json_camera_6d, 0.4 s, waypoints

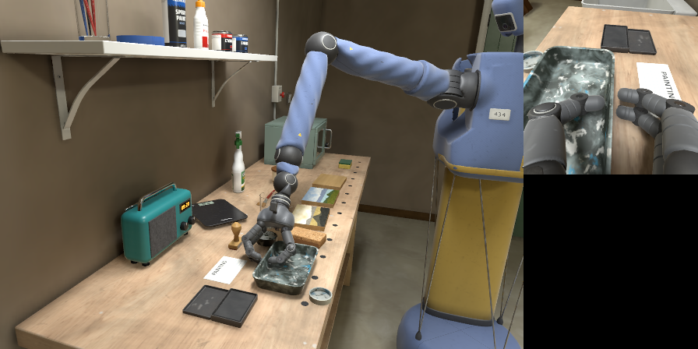R 7 246 1023, -26 83 -50, -95 -11 30, 17, tips 0 -20 159, 15 19 160, -15 19 160. Camera 547, 2 -96 -29
{"arm": {"position": [0.007, 0.246, 1.023], "rotation": [-0.197, -0.549, -0.812, -0.946, -0.110, 0.305], "gripper": 0.017, "thumb": [0.000, -0.020, 0.159], "index": [0.015, 0.019, 0.160], "middle": [-0.015, 0.019, 0.160]}}

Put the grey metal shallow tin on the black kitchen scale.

{"arm": {"position": [0.008, 0.247, 1.023], "rotation": [-0.199, -0.550, -0.811, -0.946, -0.109, 0.305], "gripper": 0.007, "thumb": [0.000, -0.015, 0.159], "index": [0.015, 0.012, 0.160], "middle": [-0.015, 0.013, 0.160]}}
